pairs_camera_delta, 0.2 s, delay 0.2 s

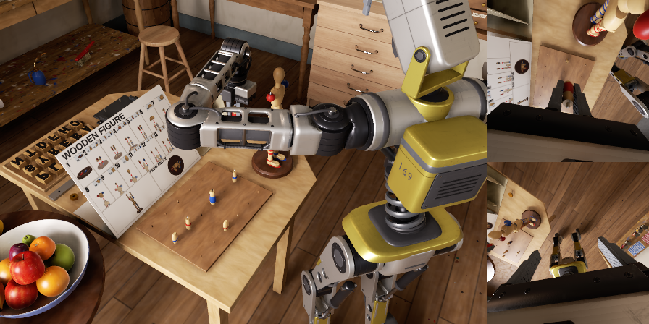R 391 -423 1095, 0 73 68, 96 -18 20, 110. L -24 -134 1168, -1 73 68, 85 37 -38, 18. Base. Camera 983, 0 -73 -68

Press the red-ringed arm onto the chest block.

R: position x=+0 y=+0 z=+0 | L: position x=+71 y=-72 z=-14 rotation rx=-0.2 ry=+0.2 rz=-0.1 grip=-18 | base forward=+0 left=+0 turn_left=+0.0
